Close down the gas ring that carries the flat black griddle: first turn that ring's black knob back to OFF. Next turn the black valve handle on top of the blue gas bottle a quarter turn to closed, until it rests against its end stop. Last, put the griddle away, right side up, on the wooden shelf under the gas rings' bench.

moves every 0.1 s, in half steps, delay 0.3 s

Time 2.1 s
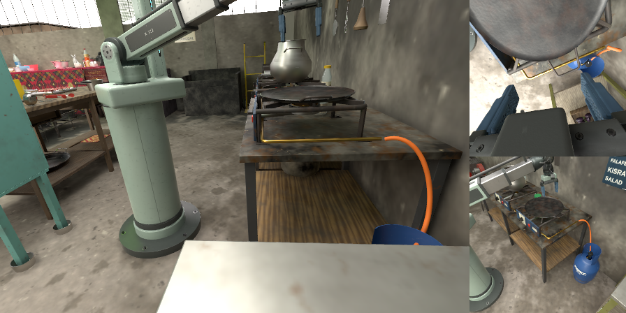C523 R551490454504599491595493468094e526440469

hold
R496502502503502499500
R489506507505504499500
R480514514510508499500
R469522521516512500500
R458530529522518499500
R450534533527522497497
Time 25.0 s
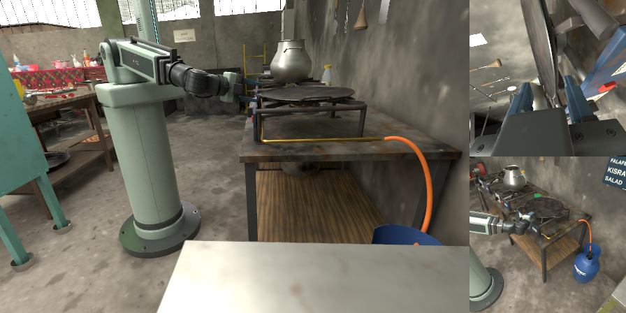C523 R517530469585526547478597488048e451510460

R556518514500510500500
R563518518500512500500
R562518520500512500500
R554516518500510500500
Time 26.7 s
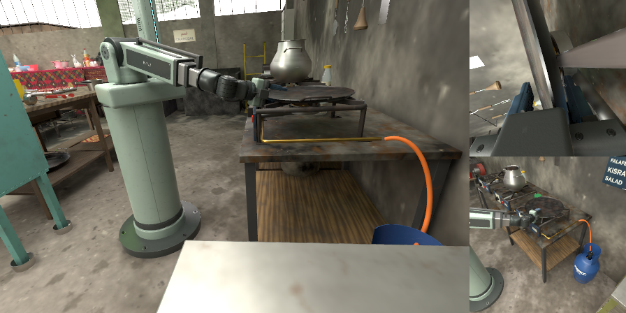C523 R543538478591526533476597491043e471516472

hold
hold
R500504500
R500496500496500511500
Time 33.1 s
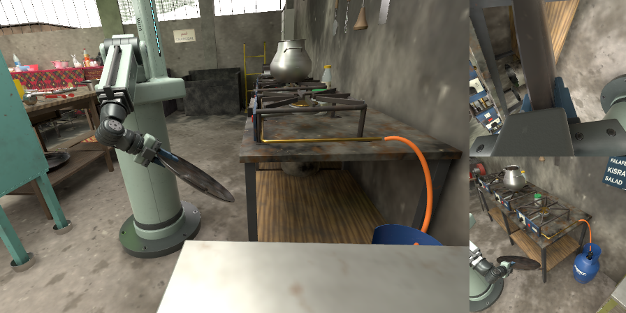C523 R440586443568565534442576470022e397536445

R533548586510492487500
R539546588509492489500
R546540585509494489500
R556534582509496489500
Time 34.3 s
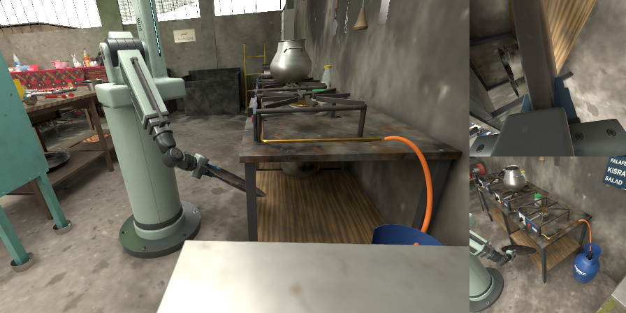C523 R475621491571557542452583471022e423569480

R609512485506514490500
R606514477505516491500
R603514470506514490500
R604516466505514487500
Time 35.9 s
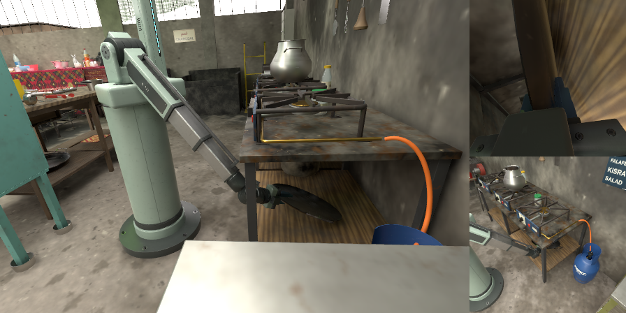C523 R554654480584537539466593485021e490615466

R510554494496498507500
R502546497496498507500
R499540497495498509521
R498524499498500508500
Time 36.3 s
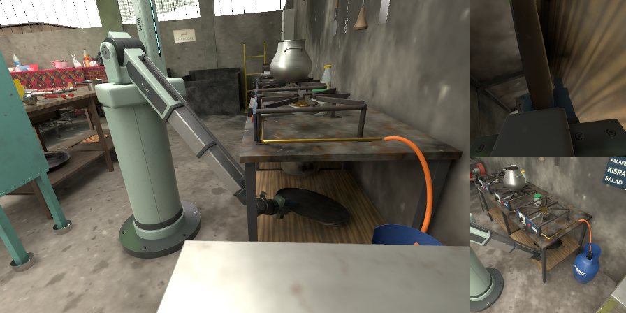C523 R561665479583533544471594484019e498628462

R498522499
hold
hold
R497496501
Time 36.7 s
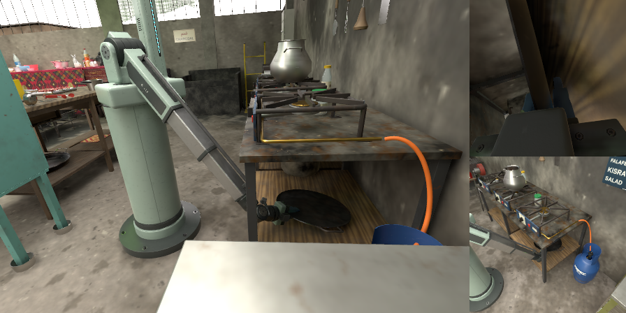C523 R561672478582535545470594484019e499634461

hold
hold
hold
R491498495497500505500
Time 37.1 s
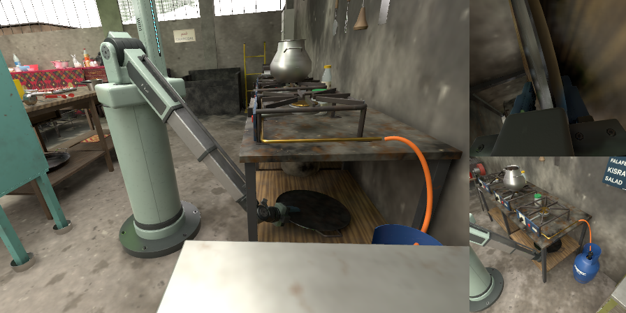C523 R561674478581538545466592482041e499634461

R482498492495502509500
R469498486493506512500
R457500482490508517500
R452500479491510520500
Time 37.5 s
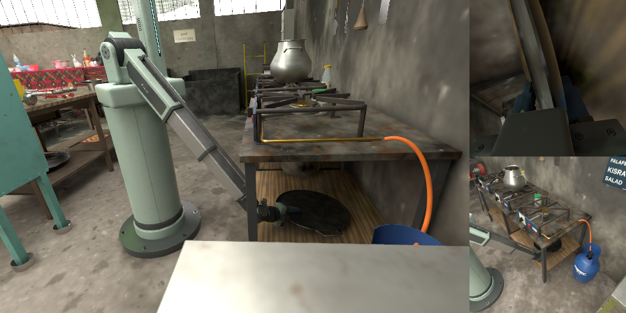C523 R560675478580540544465592482041e499633461

R449498477491510520500
R447500476490510522500
R447500476491510523503
R453490482493510519500
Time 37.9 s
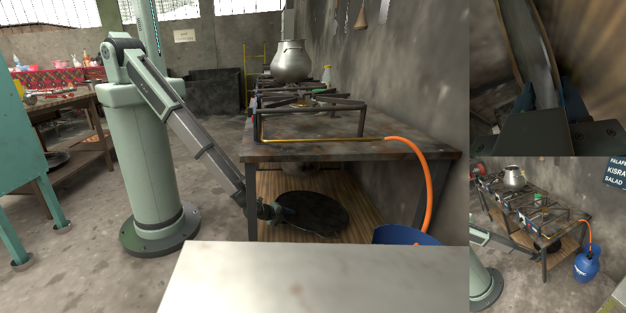C523 R552675474578551537454586479041e493628462

R454478487494508515515
R457456498495506509500
R461438507496504502523
R462428513497502498500
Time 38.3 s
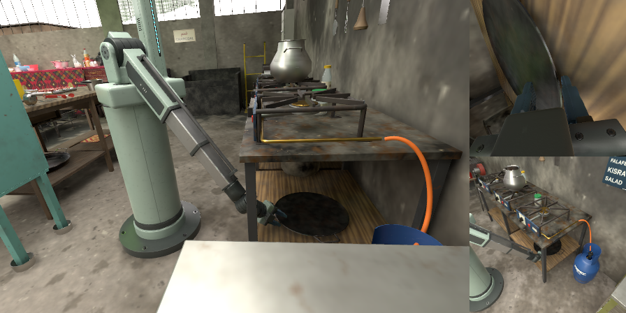C523 R541674470571564528440577477040e485619463

R463424516498500496517
R465424517
R465422517498502499516
R466426515498502496500
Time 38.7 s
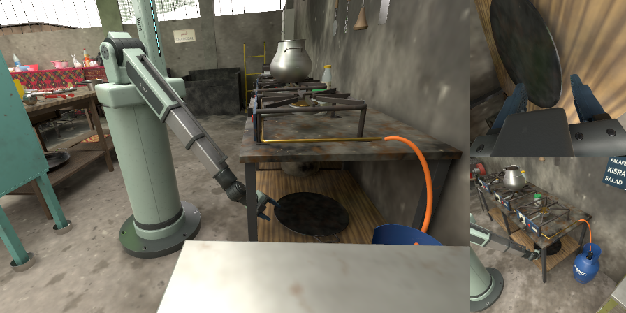C523 R532662470570567523437574477066e477605467

R470432512498502496507
R478448510
R484466507
R494486503
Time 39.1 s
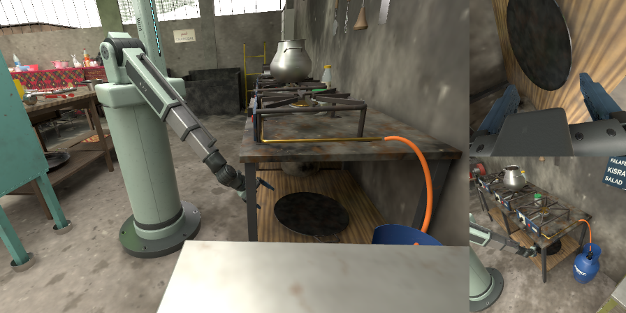C523 R524644474572566522438575476091e467589471

hold
hold
hold
hold
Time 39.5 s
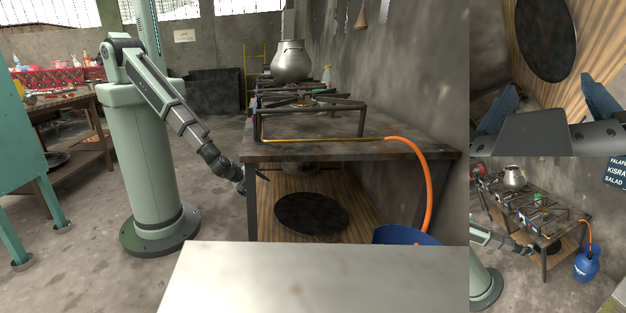C523 R520636475572566521438575476094e463581474

hold
hold
hold
hold
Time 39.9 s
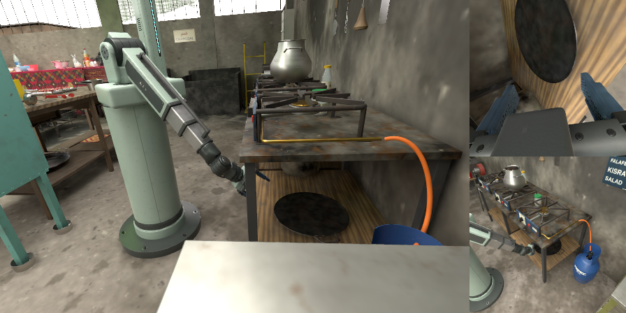C523 R520636475572566521438575476094e463581474

hold
hold
hold
hold
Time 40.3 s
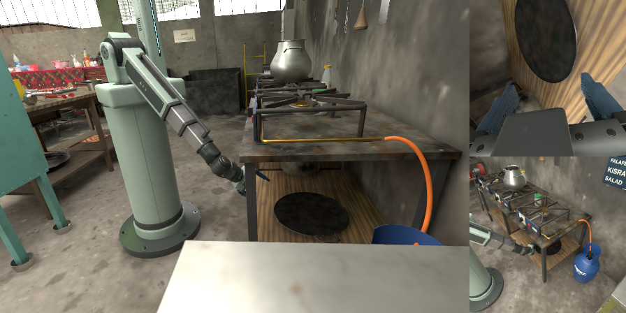C523 R520636475572566521439575476094e463581474

done
